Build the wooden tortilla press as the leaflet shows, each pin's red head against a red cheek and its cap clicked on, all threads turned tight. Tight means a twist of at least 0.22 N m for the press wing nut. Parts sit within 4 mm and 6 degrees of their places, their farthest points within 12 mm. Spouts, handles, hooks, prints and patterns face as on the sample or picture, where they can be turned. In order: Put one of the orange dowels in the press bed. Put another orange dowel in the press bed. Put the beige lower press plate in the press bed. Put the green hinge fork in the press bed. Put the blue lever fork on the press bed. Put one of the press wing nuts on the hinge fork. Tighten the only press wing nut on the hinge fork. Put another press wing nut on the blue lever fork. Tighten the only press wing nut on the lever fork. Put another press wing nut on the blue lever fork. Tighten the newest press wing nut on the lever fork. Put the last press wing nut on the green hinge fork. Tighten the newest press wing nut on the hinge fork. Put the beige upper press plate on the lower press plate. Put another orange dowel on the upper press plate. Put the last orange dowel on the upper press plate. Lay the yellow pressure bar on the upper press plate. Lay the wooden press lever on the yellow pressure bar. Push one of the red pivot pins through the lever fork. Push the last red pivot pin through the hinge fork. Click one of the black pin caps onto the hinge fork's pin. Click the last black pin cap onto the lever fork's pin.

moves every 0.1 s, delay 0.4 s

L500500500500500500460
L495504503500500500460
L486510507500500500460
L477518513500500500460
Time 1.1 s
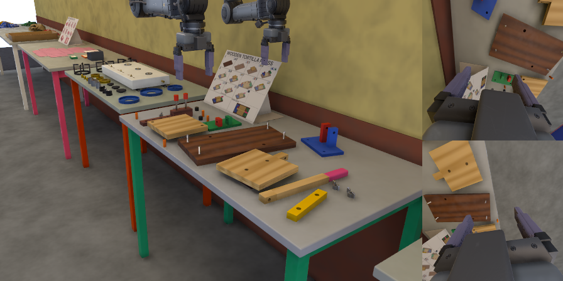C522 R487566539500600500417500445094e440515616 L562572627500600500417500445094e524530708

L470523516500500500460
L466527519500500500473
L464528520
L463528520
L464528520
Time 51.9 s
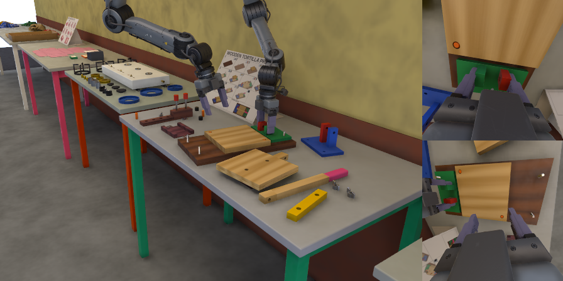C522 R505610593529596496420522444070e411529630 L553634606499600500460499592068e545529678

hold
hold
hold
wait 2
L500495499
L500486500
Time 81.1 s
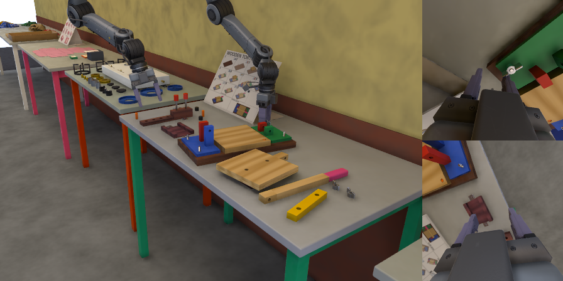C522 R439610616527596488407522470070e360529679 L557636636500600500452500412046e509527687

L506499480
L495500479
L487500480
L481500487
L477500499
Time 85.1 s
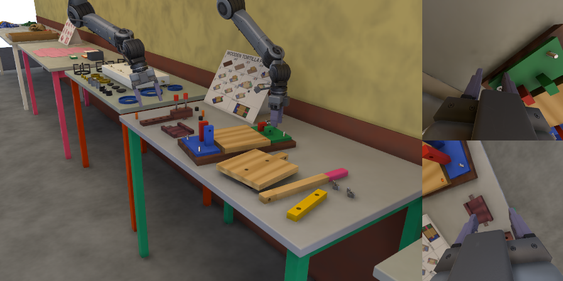C522 R439610616527596488407522470070e360529679 L566636626500600500452500412046e519520670

L494500520
L505500521
L513500519
L519500512
L523500501
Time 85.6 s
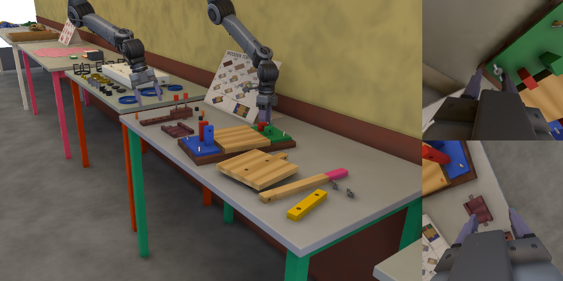C522 R439610616527596488407522470070e360529679 L555636629500600500452500412046e509527683

L524499491
L523499486
L518499483
L506499480
L495500479
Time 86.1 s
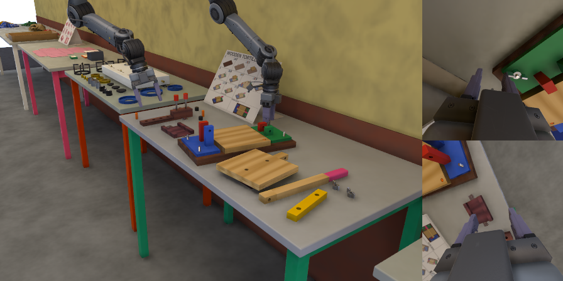C522 R439610616527596488407522470070e360529679 L562636637500600500452500412046e513525684

L487500481
L481500489
L475500503
L478501507
L487503500
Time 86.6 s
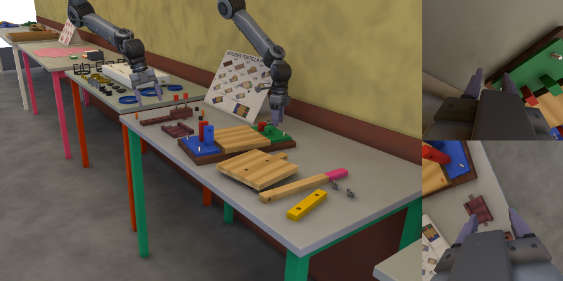C522 R439610616527596488407522470070e360529679 L568636628500600500452500412045e520520670

L496502493
L501499495
hold
hold
hold
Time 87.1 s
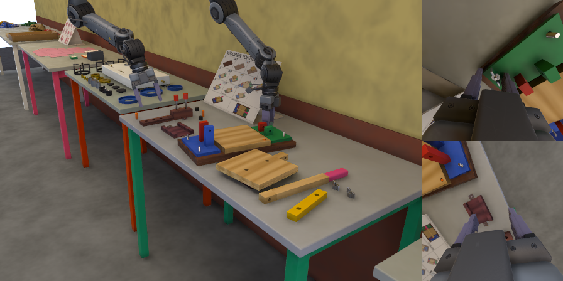C522 R439610616527596488407522470070e360529679 L558636626500600500452500412046e512525677

L501500500500500500460
L500500500500500500460
L500500500500500500460
hold
hold
L500500500500500500470
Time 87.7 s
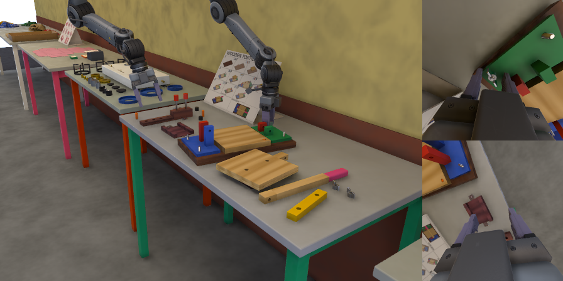C522 R439610616527596488407522470070e360529679 L558636625500600500452500412046e512524675

L500500500
hold
L500500500500511500500
L500500499500530500500
L500500499500544500500
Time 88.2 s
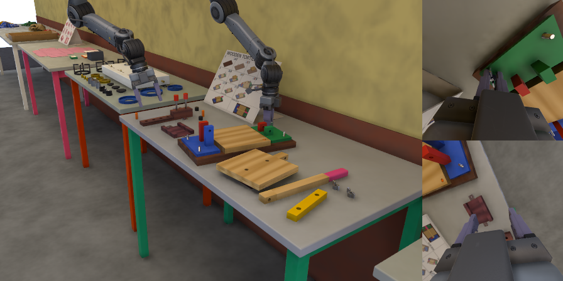C522 R439610616527596488407522470070e360529679 L558636625500600500452500412016e512524675

L500500499500548500500
L500500500500537500500
L500500500500518500500
hold
hold
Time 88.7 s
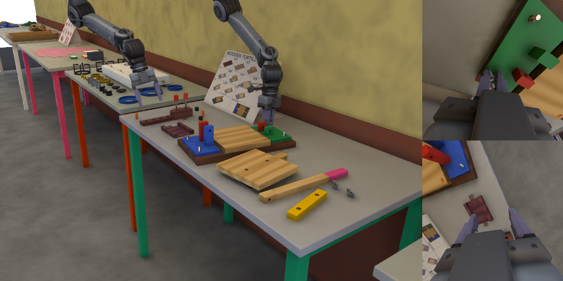C522 R439610616527596488407522470070e360529679 L558636625500600500422500438016e516522675

L500500500500502500514
hold
hold
hold
hold
hold
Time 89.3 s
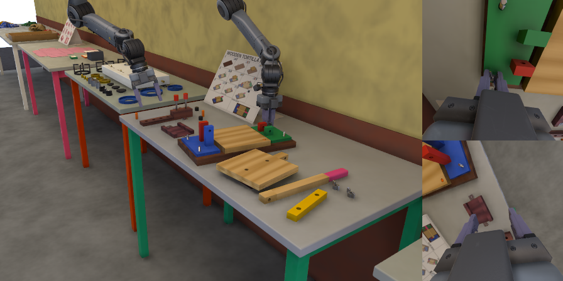C522 R439610616527596488407522470070e360529679 L558636625500600500406500466016e519521675

L500498500
L500489499
L500479500
L500468500
L499461501500501500503
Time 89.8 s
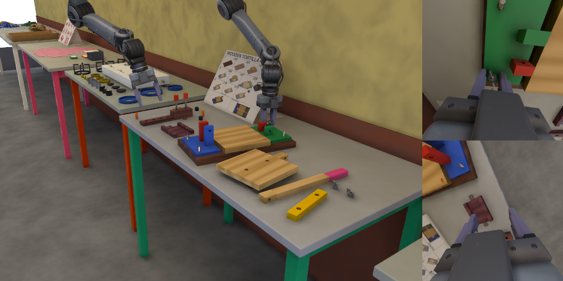C522 R439610616527596488407522470070e360529679 L558636624500600500406500467030e519521675

L492459507500504501500e498502528
L483463514500508501500
L474478522500513500500
L466493527500516500500
L462500529500517501500
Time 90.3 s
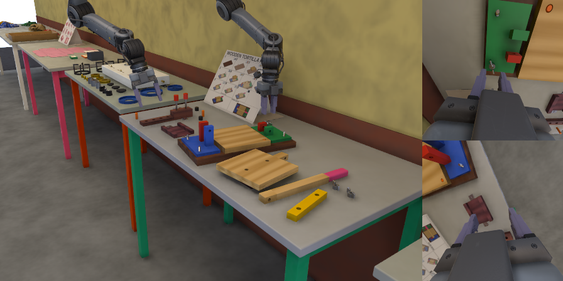C522 R439610616527596488407522470070e360529679 L557620625500600500405500468030e519522686

L463501528501518501500
L464501528501518500500
L464500527500518500500
L463500528500518501500
L464500528500517501500
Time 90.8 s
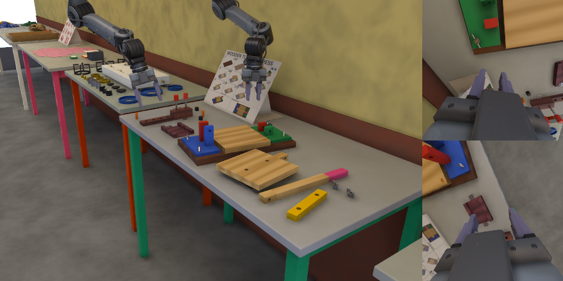C522 R439610616527596488407522470070e360529679 L541612638500600500400500496033e514523705

L464501528500517500500
L464501528500517500500
L464500528500517500500
L464500528500518500500
L464500528500518501500
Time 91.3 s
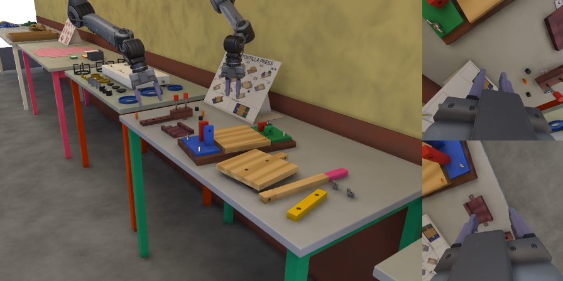C522 R439610616527596488407522470070e360529679 L520612654500600500405500530033e511517724

L465500527500517501500
L464500527500517500500
L464500528500518500500
L464500528500518500500
L465500528500517500500e507491503
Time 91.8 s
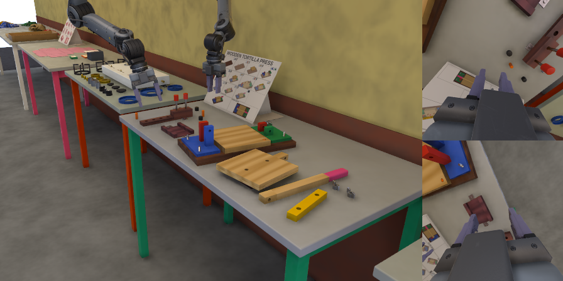C522 R439610616527596488407522470070e360529679 L500612669500600501420500560033e514507738

L464500528500517500500
L464501528499517500500
L465503527499517500500
L465506527500517500500
L468515524500516500500
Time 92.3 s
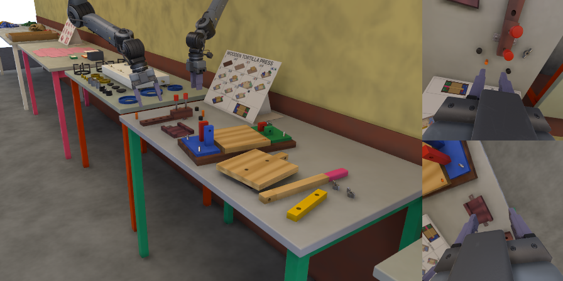C522 R439610616527596488407522470070e360529679 L480612685500600501445499583033e520499741

L474525519500513500500
L482533513500509500500
L489536507500505500500
L495532503
L499524500
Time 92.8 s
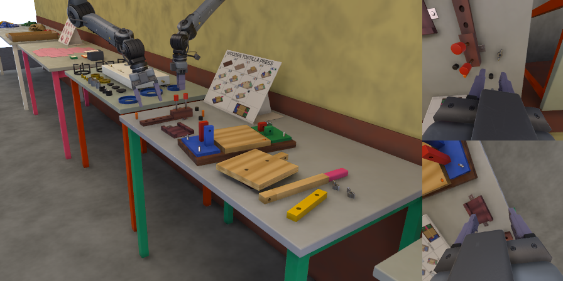C522 R439610616527596488407522470070e360529679 L461617700500600500474500597033e518503739

L501513500
hold
hold
hold
L499507501
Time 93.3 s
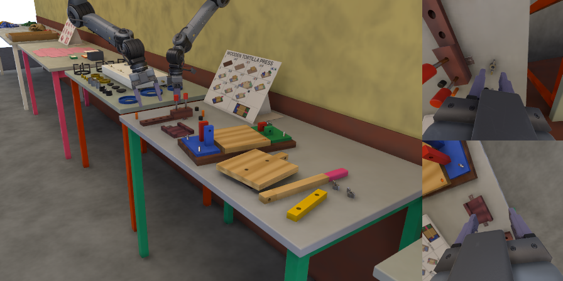C522 R439610616527596488407522470070e360529679 L457634702501600500480500598033e508512735

L499515501
L499518501500500501500
L499518501
L500516501
L500513499
L500507500
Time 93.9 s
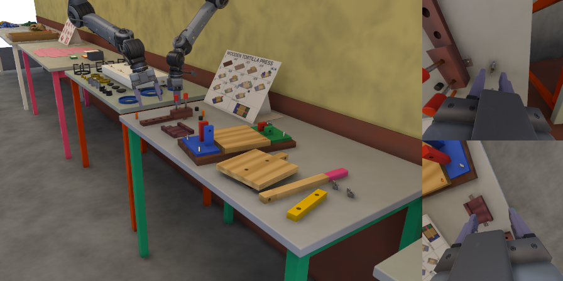C522 R439610616527596488407522470070e360529679 L457637703500600500480500598033e505514734

L500502500
hold
L500500500500500500467
hold
hold
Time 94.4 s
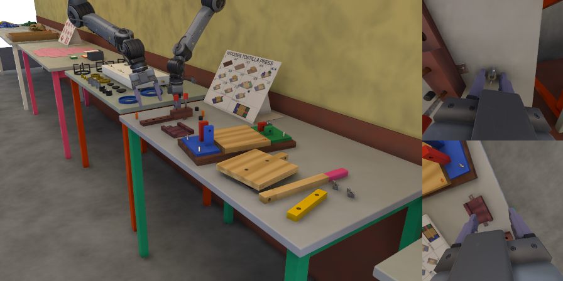C522 R439610616527596488407522470070e360529679 L457645703500600500480500598033e501517731

hold
hold
hold
hold
hold
L500488500
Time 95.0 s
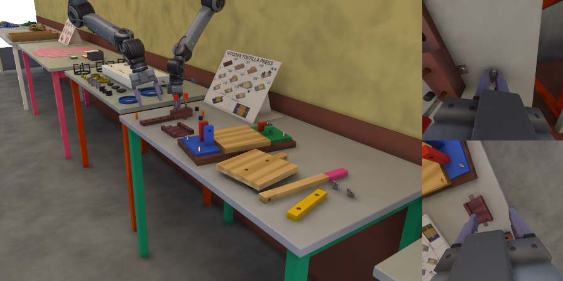C522 R439610616527596488407522470070e360529679 L457645703500600500480500598017e501517731

L500475500
L501464501
L501455499
L501451497500499500500
L501452493500498500500
L504462479500494499500
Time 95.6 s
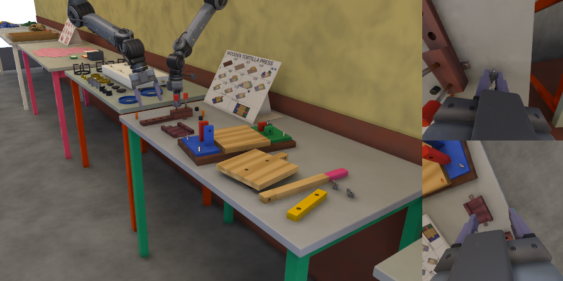C522 R439610616527596488407522470070e360529679 L457637703500600500480500598017e504515733

L507473464500490499500
L508486453500487500500
L508496450500486500500e482511500
L508500450500486500500
L508500450500486500500
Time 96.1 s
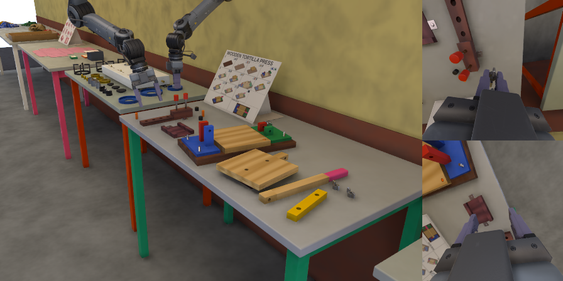C522 R439610616527596488407522470070e360529679 L458614696500600500474500596017e515505738

L510500449499485500500
L509500449499485500500
L509500451500486500500
L509500450500486500500
L509500450500486500500
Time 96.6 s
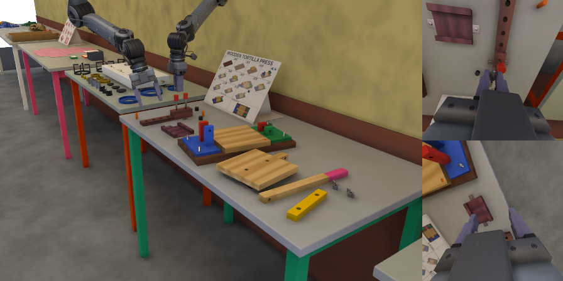C522 R439610616527596488407522470070e360529679 L463611668500600500449500586017e505512737

L508500450500486499500
L509500449500486499500
L509500449500486500500
L509499450500486500500
L509499450499486500500
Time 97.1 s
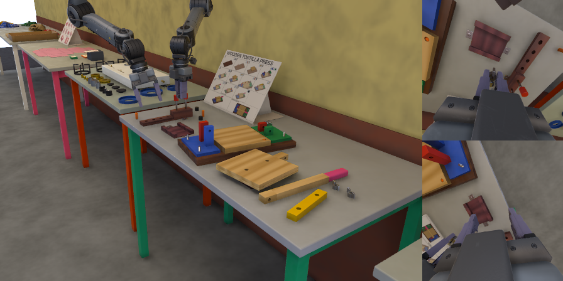C522 R439610616527596488407522470070e360529679 L468611641500600500427499568017e486524726

L509500450499486500500
L508501451500486500500
L509506453500486499500
L508513457500488499500
L506524468500491500500
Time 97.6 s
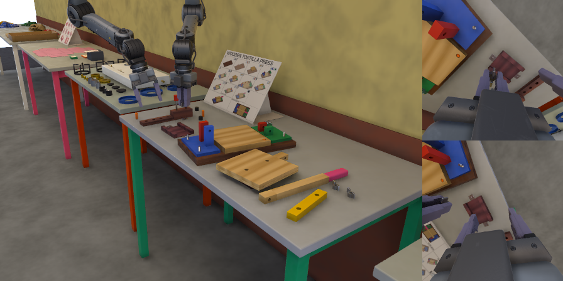C522 R439610616527596488407522470070e360529679 L473611612500600500411500546017e478532702

L503532479499494500500
L501530490499497500500
L501523497
L501513500
hold
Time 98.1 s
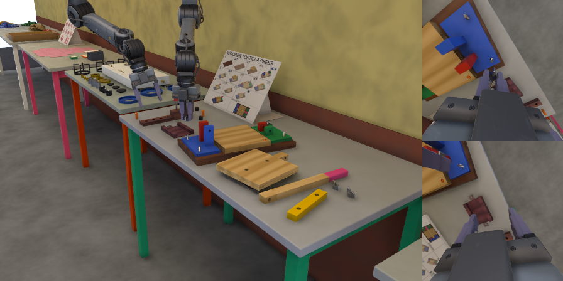C522 R439610616527596488407522470070e360529679 L477620590500600501403500525017e476532676

hold
hold
L500503501
L499506501
L499506500
L500505500
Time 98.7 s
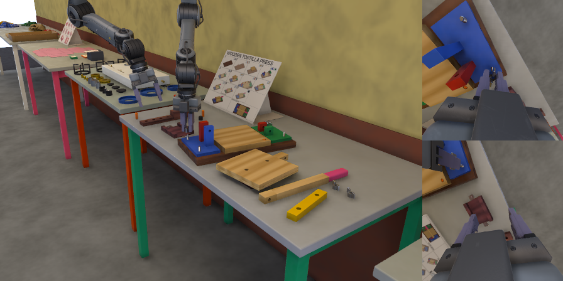C522 R439610616527596488407522470070e360529679 L477628588500600500403500524017e476530668

L501503499
L500503500
L500505500
L500506500
L500507500
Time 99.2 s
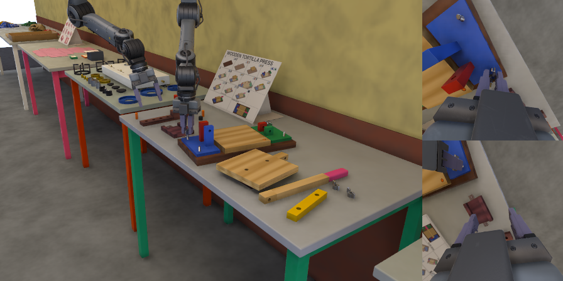C522 R439610616527596488407522470070e360529679 L477631589500600500403500524017e476530667

L500508500
hold
hold
L500501500500500500529
hold
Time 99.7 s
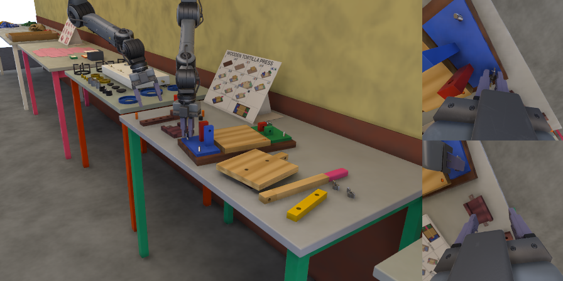C522 R439610616527596488407522470070e360529679 L477634588500600500403500524017e476529664

hold
hold
hold
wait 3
L499500500
L497501501
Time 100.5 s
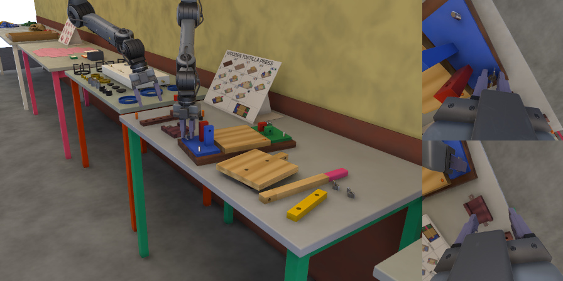C522 R439610616527596488407522470070e360529679 L477635589500600500403500524031e476529663

L494503500
L492502492
L491500483
L486499484
L480500493
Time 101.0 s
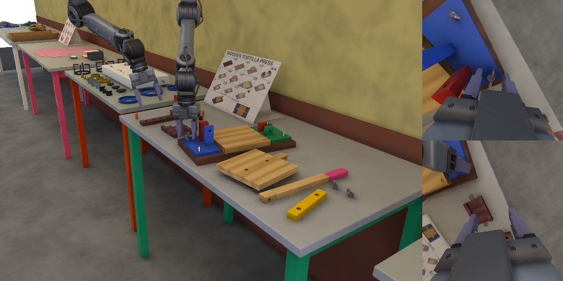C522 R439610616527596488407522470070e360529679 L476635589500600500403500524046e476529663

L478501505
L481500511500500500500
L489500519
L498501524
L506501526
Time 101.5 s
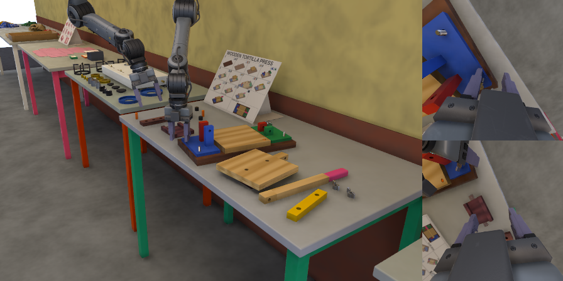C522 R439610616527596488407522470070e360529679 L469636583500600500403500523046e473526655

L509501525
L515501517e502505519
L521500505
L522500495
L520500489
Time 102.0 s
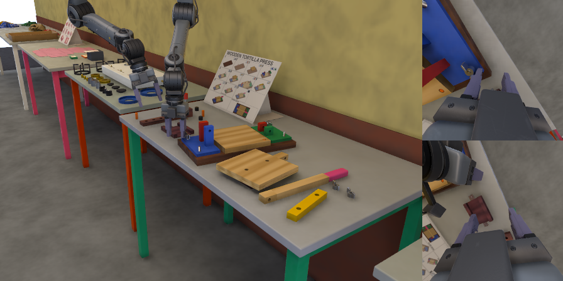C522 R439610616527596488407522470070e360529679 L466636594500600500403500524046e471530668

L512499482
L502499476
L494499473
L491498475
L485499483
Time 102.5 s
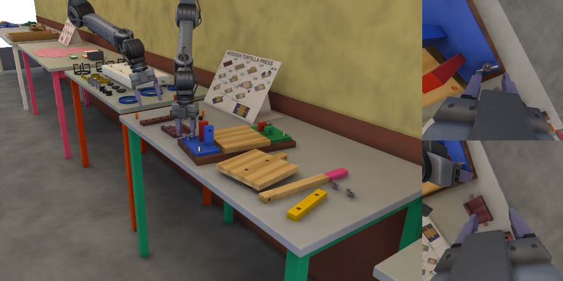C522 R439610616527596488407522470070e360529679 L476636594500600500403500523046e474531670

L479500494
L477500504
L480500511
L488501519
L498501525
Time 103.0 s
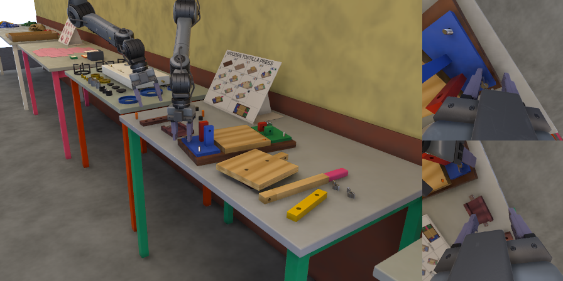C522 R440610616527596488407522470070e360529679 L471636583500600500403500523046e473526656

L506501527
L509501525
L515501516
L521500505
L523500496
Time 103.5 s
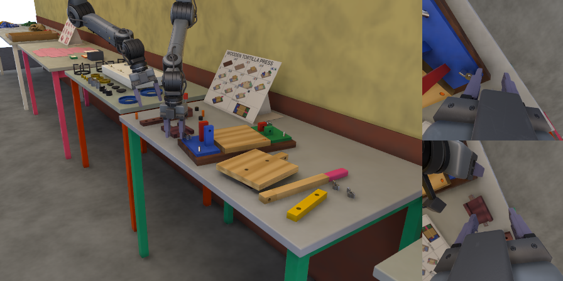C522 R439610616527596488407522470070e360529679 L465636591500600500403500524046e470529664

L520500488
L512499481
L502499476
L495499474
L491498475
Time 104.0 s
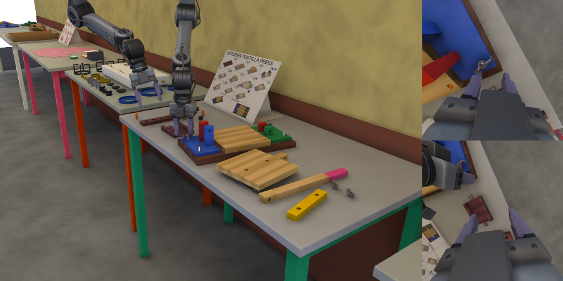C522 R439610616527596488407522470070e360529679 L474636596500600500403500524046e473531672

L485499483
L479500494
L477501505
L480500512
L488501519
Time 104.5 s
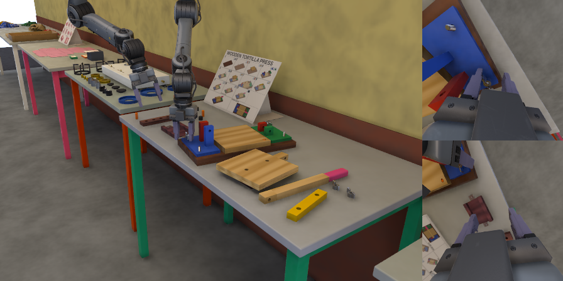C522 R439610616527596488407522470070e360529679 L473636584500600500403500523046e474527658

L497501524
L505501526
L509501525
L516500516
L521500505
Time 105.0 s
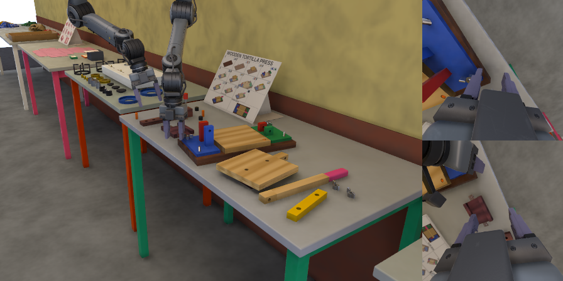C522 R439610616527596488407522470070e360529679 L464636589500600500403500524046e470528661

L523500496
L520500489
L512499481
L502499476
L494499474
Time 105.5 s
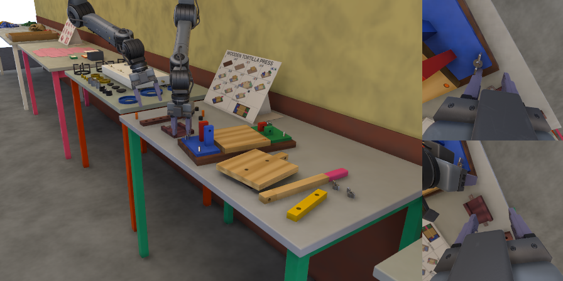C522 R439610616527596488407522470070e360529679 L472636597500600500403500524045e472531673

L491499475
L485499483
L479500494
L477500505
L479500512
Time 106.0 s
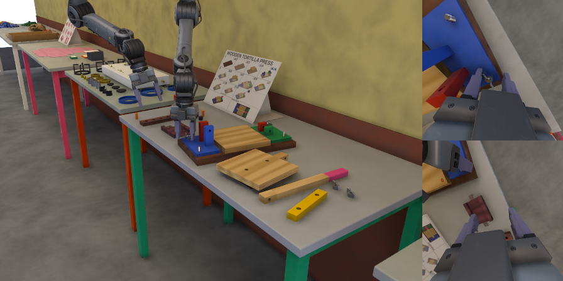C522 R439610616527596488407522470070e360529679 L474636586500600500403500523046e474528661

L488501519
L497501525
L506501527
L509501525
L515500516
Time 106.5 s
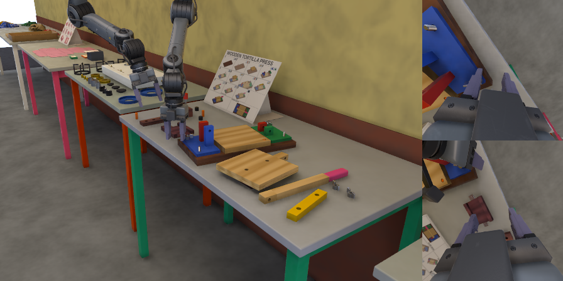C522 R439610616527596488407522470070e360529679 L465636586500600500403500523046e470527658

L520500506
L522500496
L519500489
L510500480
L501499475
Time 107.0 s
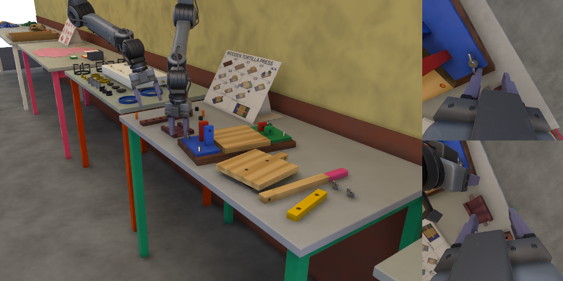C522 R439610616527596488407522470070e360529679 L469636597500600500403500524046e471531672

L501499482
L506500493
L507501501
hold
L499500500
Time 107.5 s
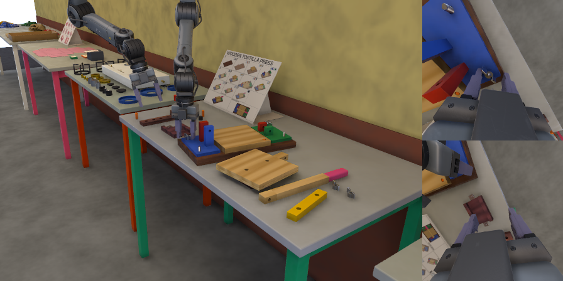C522 R439610616527596488407522470070e360529679 L475636589500600500403500523046e474529664

hold
hold
hold
L500500500500500500460
L500500500500500500460
L500500500500500500460
